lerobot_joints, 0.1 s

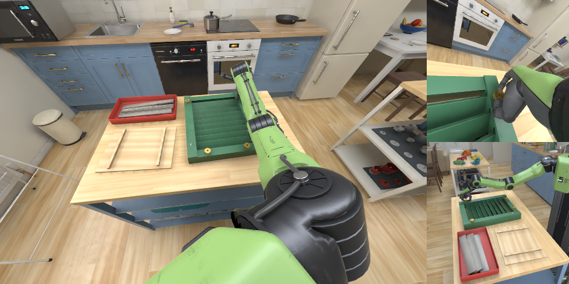R joints 49 37 56 -81 41, 604 -575 52, 0 0 -100, 43 -90 0, 8, tips 16 31 106, 19 65 108, 6 44 71, -10 41 64. Torso joints 642. Base. Head -35 52. Camera 111 -43 540, 51 -35 -79, -57 -82 0
{"j1.pos": 48.8, "j2.pos": 37.2, "j3.pos": 55.9, "j4.pos": -81.4, "j5.pos": 41.1, "grip.pos": 9, "thumb_x.pos": 15.7, "thumb_y.pos": 31.3, "thumb_z.pos": 106.4, "index_x.pos": 19.1, "index_y.pos": 65.1, "index_z.pos": 108.4, "middle_x.pos": 6.4, "middle_y.pos": 44.5, "middle_z.pos": 71.5, "ring_x.pos": -9.9, "ring_y.pos": 40.9, "ring_z.pos": 63.8, "t1.pos": 642.1, "forward.pos": 0.0, "left.pos": 0.0, "turn_left.pos": 0.0, "pan.pos": -34.9, "tilt.pos": 51.9}

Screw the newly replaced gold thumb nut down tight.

{"j1.pos": 48.9, "j2.pos": 37.3, "j3.pos": 55.6, "j4.pos": -81.2, "j5.pos": 41.0, "grip.pos": 0, "thumb_x.pos": 17.7, "thumb_y.pos": 33.3, "thumb_z.pos": 104.4, "index_x.pos": 18.1, "index_y.pos": 61.1, "index_z.pos": 106.4, "middle_x.pos": 6.4, "middle_y.pos": 44.5, "middle_z.pos": 70.8, "ring_x.pos": -9.9, "ring_y.pos": 40.9, "ring_z.pos": 63.3, "t1.pos": 642.1, "forward.pos": 0.0, "left.pos": 0.0, "turn_left.pos": 0.0, "pan.pos": -34.8, "tilt.pos": 51.9}
